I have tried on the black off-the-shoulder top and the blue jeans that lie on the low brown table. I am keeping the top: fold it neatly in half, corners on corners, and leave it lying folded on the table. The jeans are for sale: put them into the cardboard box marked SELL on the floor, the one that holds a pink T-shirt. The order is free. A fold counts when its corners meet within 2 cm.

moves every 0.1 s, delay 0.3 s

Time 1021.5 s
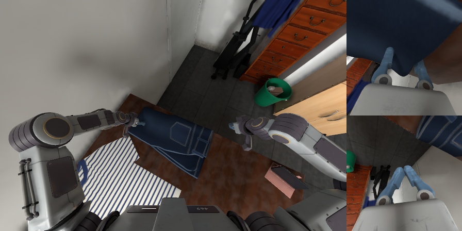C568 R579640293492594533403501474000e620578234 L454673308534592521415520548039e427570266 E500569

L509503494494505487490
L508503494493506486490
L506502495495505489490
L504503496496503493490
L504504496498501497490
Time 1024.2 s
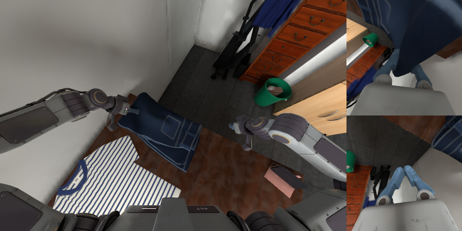C568 R579640292492594533403500474000e620578234 L461622306543589518416531545011e425538245 E500569

L498424504504492506500
L499424504504492507500
L499424504504492507500
L500423504504493506500
L501423503505493506500
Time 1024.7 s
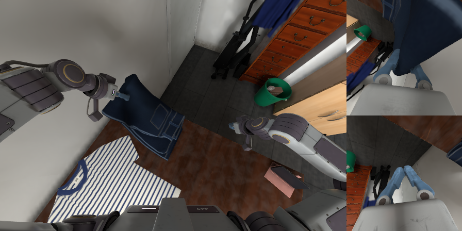C568 R579640292492594533403501474000e620578234 L460593308533591526410521538011e430528232 E500569

L502423503505493506500
L502424502505493506500
L502431502505493506500
L501440502505493506500
L501454502505493506500
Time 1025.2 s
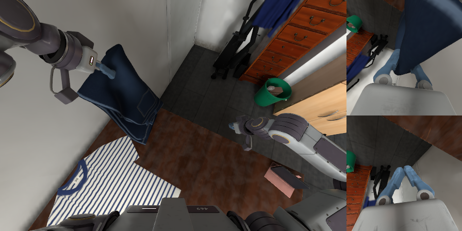C568 R579640292492594533403501474000e620578234 L460563309521592534405511529011e439524226 E500569

L501466501505493506500
L501479500
L500489500
hold
hold
